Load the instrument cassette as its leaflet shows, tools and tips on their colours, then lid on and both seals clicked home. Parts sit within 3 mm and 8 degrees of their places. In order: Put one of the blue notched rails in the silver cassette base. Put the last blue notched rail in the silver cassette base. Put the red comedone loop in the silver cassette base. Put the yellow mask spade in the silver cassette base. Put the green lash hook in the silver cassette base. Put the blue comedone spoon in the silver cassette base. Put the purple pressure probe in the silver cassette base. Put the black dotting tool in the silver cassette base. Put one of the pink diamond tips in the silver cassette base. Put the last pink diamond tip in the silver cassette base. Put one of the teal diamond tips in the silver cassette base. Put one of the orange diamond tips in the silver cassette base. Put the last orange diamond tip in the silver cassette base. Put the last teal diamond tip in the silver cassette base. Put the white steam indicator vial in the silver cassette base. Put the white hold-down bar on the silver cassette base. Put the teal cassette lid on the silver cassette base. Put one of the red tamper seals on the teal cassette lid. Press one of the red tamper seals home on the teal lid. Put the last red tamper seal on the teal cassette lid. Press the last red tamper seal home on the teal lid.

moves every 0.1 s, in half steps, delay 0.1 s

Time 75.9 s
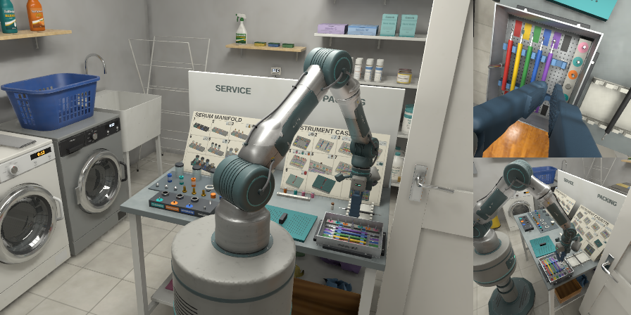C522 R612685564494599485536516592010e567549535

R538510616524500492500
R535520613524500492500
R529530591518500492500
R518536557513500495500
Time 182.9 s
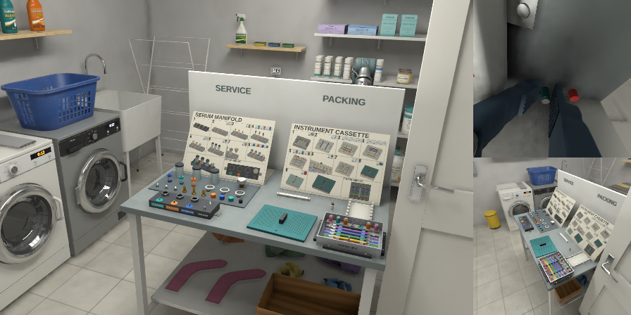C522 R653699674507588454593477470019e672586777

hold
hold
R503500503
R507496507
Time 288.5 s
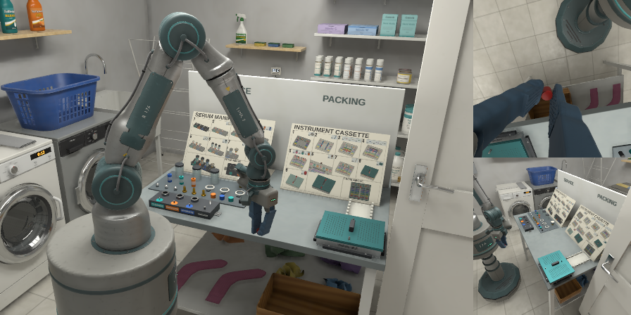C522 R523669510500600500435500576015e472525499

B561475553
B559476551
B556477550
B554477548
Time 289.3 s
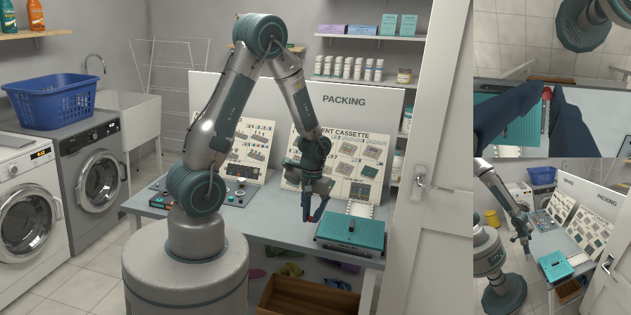C522 R564669529500600500415500553015e518525503

B540483535
B537484533
B534485530
B530487527
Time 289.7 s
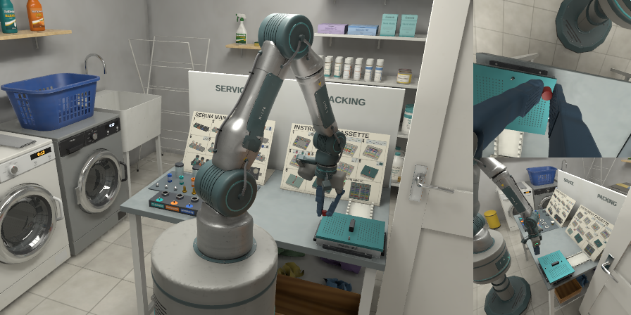C522 R577669539500600500410500544015e534525508

B526488523
B523490520
B520491518
B517493515
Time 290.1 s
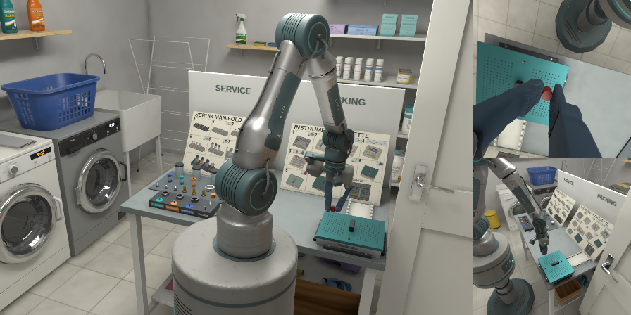C522 R585669546500600500407500538015e544525512

B513494511
B509496508
B505498505
hold
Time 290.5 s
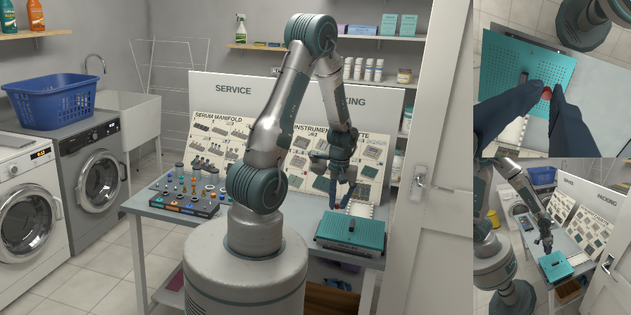C522 R589669550500600500406500534015e549525515

hold
R512506508501500501500
R529514521502500504500
R549522536500500508500
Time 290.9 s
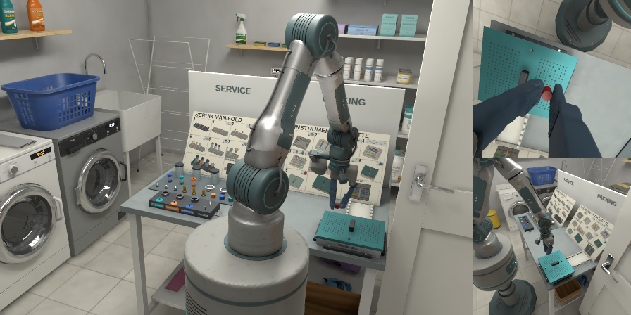C522 R590669551500600501406500534015e551526515

R562528548502500510500
R565534551502500510500
R560536547502500510500
R543532533
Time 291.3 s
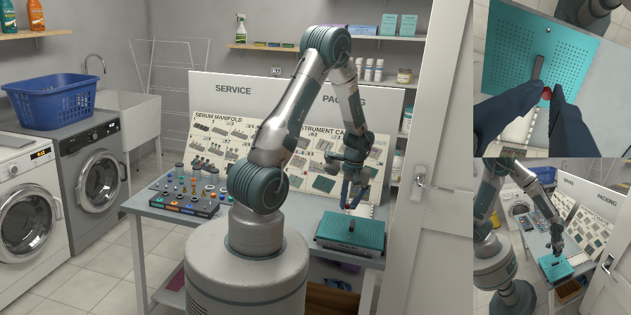C522 R602675560493600501406493534015e563534523

R525526520501500501500
R509514508
hold
hold
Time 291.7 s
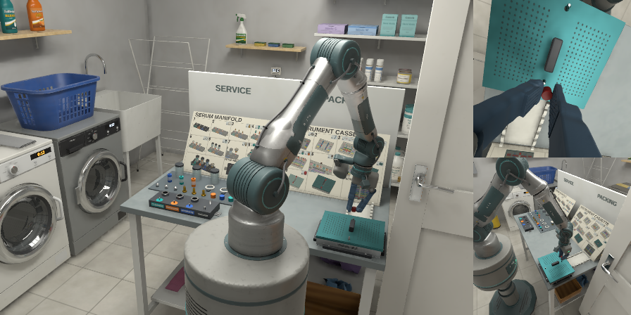C522 R609681566489599502407489534015e570541528

hold
R501518496500502500500
R503536494
R503538494
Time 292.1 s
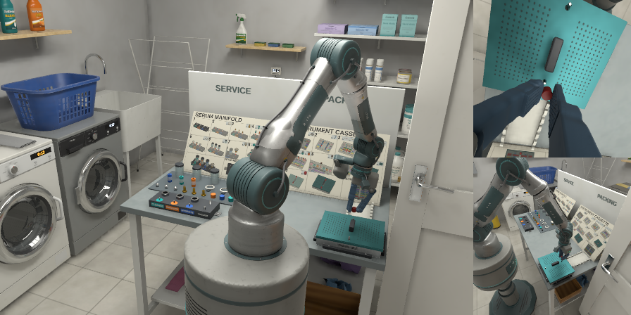C522 R609682565490599502407490534015e570542528

R500528497
R497522497500502500500
R499520499
R499512499
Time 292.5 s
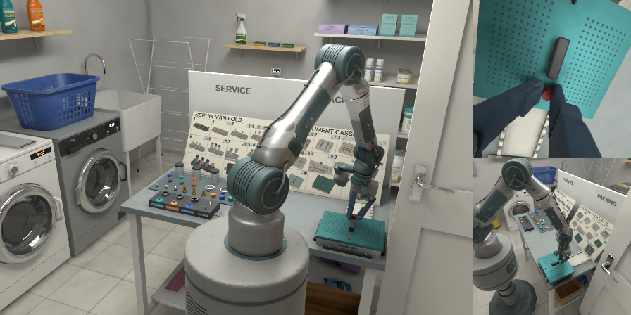C522 R609688565489599502407489535015e574546530

hold
hold
R499500499500500500507
R496498499
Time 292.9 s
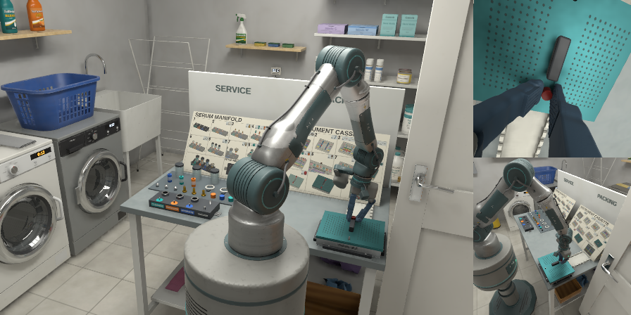C522 R609690565489599502407489535015e574546531

R496480499
R499462499501500499500
R511470494499500489500
R522492490496500480500
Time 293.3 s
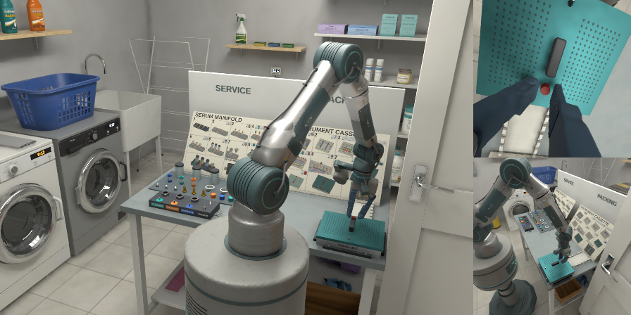C522 R609685565491600502407490535022e572544529

R515508495495500485500
R504512498498500493500
R499516499
R499520499
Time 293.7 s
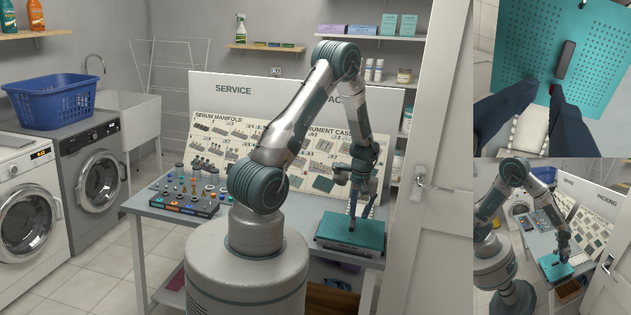C522 R612686564499600500407500536022e571543530

R499526499
R499532499
R499532499
hold
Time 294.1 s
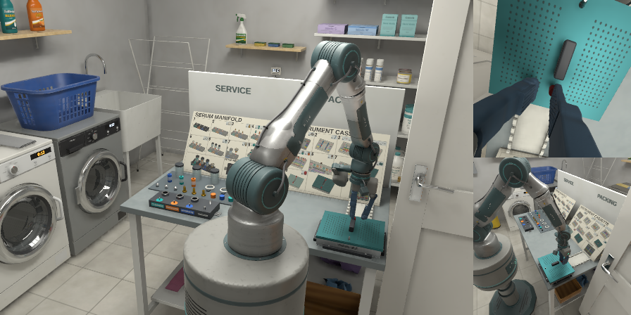C522 R612687564499600500407499535022e571543530

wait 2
R499528499
R499516499
R499502499
R499494499
R497484497
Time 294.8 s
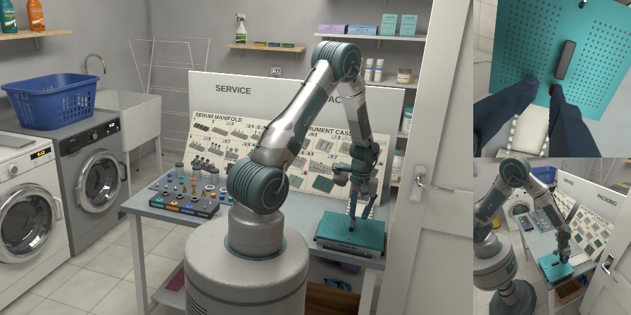C522 R612686564499600500407499536022e571543530

R487470488
R473458476
R456448463
R444444452
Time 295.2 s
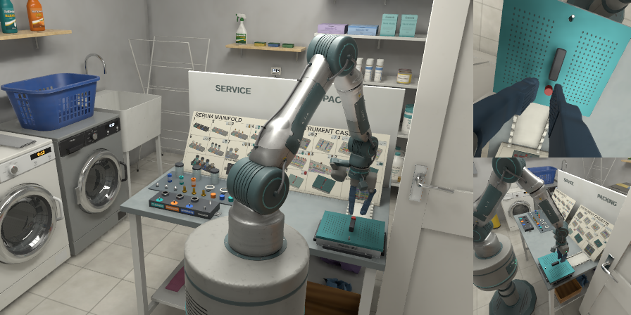C522 R608679561500600500407500535022e567538526

R438448449
R442458450
R456476463
R470494476
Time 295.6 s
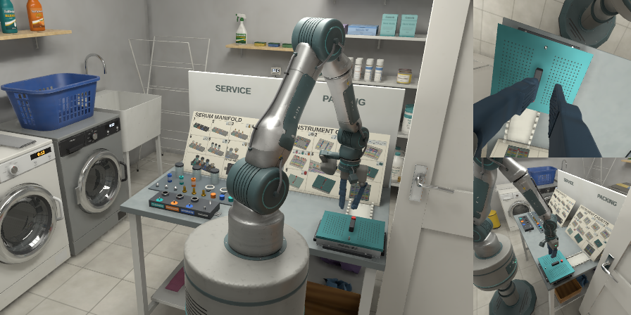C522 R596669551500600500407500535022e555528516

R485502489
hold
hold
hold
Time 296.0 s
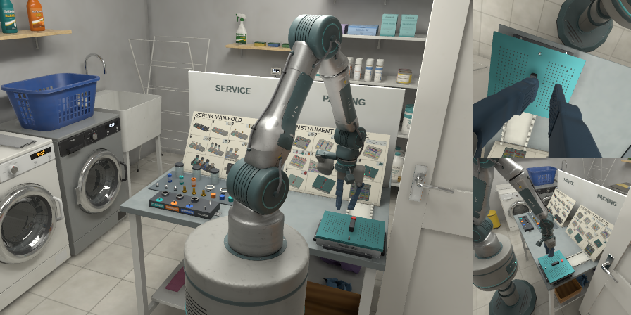C522 R594669549500600500407500535022e552526514

B500501500
B498504501
B495509502
B491514504
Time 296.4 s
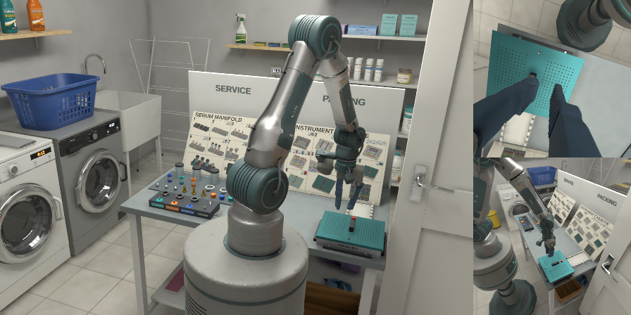C522 R593669549499600500406499535022e552526515

B488518505
B486523506
R499502499 B483528506
B480532507
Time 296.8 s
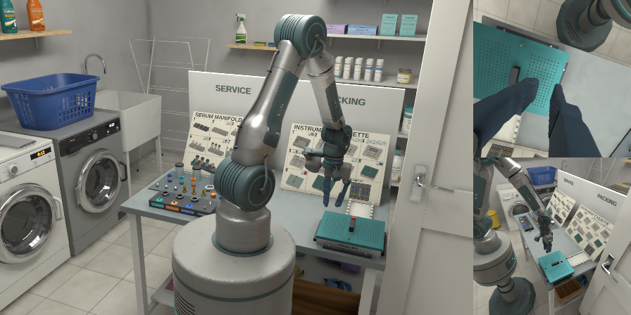C522 R582669554499600500406499534022e543526519

B478536509
B476539510
B473543511
B471547511
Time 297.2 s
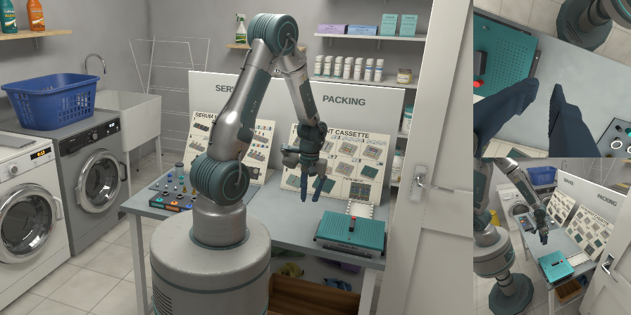C522 R563669564499600500405499531022e526526526

B469550512
B467553513
B465556514
B464558514
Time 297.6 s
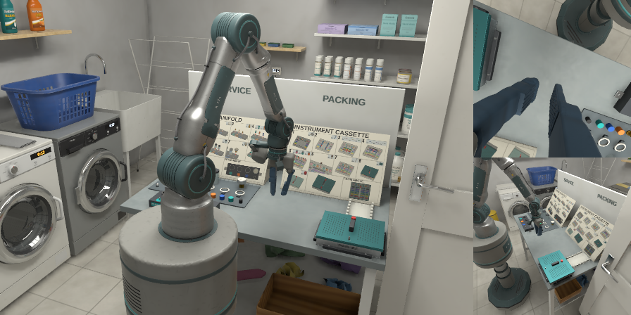C522 R537669575499600500404499528022e501526536

B463560514
B461561515
B460562515
B460563515
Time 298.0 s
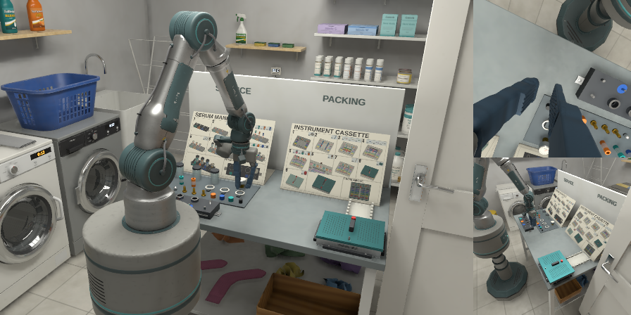C522 R504669588499600500403500524022e471526547

B460564516
B460565516
B460565516
B460564515
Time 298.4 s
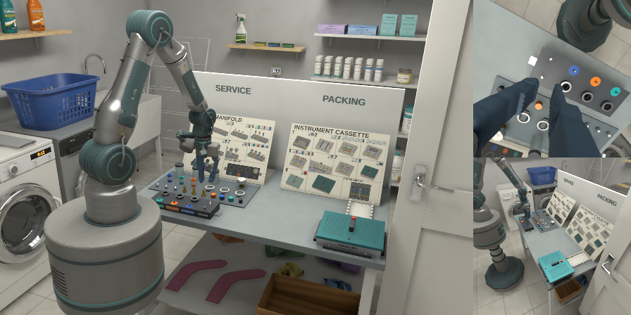C522 R469669600500600500402500519022e438526558

B460562515
B461561515
B463560515
B464558514
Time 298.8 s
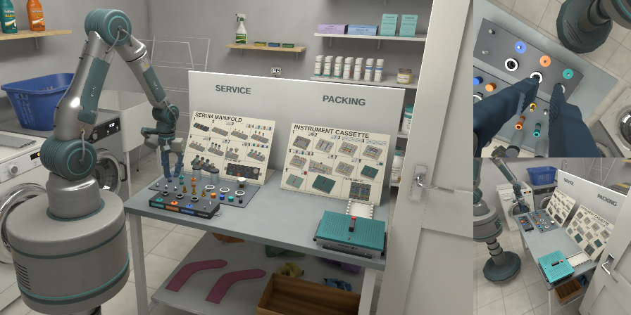C522 R435669610500600500401500515022e406526566

B465556514
B466554513
B468551512
B471547511
